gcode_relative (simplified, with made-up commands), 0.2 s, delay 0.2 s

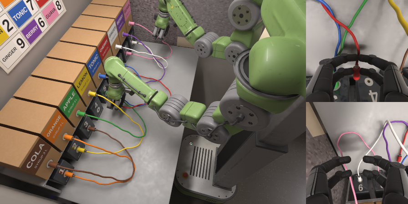R 466 -420 1002, 15 -3 -99, 20 98 0, 24, tips 18 -20 131, 18 20 131, -18 20 131, -18 -20 131. L 572 50 916, 9 14 -99, -1 99 14, 0, tips 18 9 130, 18 -6 130, -18 -14 130, -18 14 130. Base. Camera 221 503 1721, 19 -53 -83, -96 -27 -4

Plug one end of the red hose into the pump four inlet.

T1 G91 G1 X0.0 Y0.0 Z0.0 A0.0 B0.0 C0.0 S24.7
T2 G91 G1 X4.5 Y10.6 Z-2.5 A2.3 B0.0 C0.0 S0.0
T2 M100 (thumb) 0.0 1.6 0.9
T2 M100 (index) 0.0 -1.7 2.5
T2 M100 (middle) 0.0 -1.2 2.0
T2 M100 (ring) 0.0 1.9 1.9
